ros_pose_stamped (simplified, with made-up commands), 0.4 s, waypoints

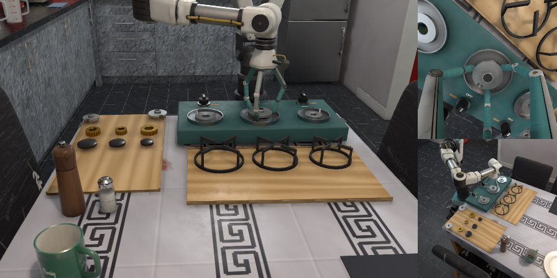R 480 -179 83, 0 0 -100, -13 -99 0, 71, tips 0 -41 199, 36 21 199, -36 21 199. Base. Camera 1538 -694 549, -86 28 -44, 30 95 1
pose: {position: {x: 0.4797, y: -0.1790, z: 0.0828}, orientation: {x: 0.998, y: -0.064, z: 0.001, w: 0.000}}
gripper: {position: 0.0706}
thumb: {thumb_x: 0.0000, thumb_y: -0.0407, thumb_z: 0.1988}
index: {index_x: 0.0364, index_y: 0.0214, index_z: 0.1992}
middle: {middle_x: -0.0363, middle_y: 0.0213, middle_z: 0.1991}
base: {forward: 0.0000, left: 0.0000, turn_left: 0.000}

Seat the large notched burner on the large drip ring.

pose: {position: {x: 0.4802, y: -0.1789, z: 0.0761}, orientation: {x: 0.998, y: -0.064, z: 0.002, w: 0.000}}
gripper: {position: 0.0579}
thumb: {thumb_x: 0.0000, thumb_y: -0.0409, thumb_z: 0.1988}
index: {index_x: 0.0365, index_y: 0.0219, index_z: 0.1992}
middle: {middle_x: -0.0368, middle_y: 0.0218, middle_z: 0.1995}
base: {forward: 0.0000, left: 0.0003, turn_left: 0.000}
